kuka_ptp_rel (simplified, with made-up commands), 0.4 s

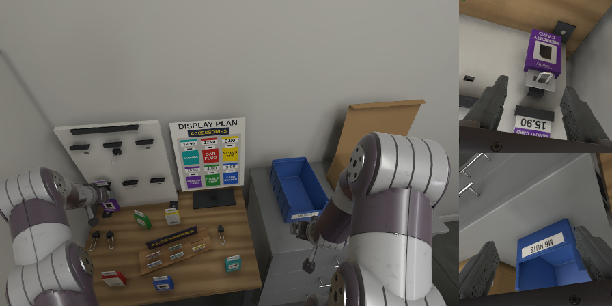R joints 24 1 45 129 -1 -23 0, 338 -312 975, 43 -19 -88, 40 92 0, 94. L joints 26 68 -9 87 -86 -12 68, 627 409 918, 59 5 -81, -9 100 0, 65. Torso joints 772. Base. Camera 25 -11 1654, 73 -10 -68, -14 -99 0

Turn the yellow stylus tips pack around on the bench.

L: PTP_REL {A1 -1.33, A2 -6.98, A3 9.36, A4 2.89, A5 41.88, A6 -3.93, A7 -36.96}
L: GRIP(59.3)
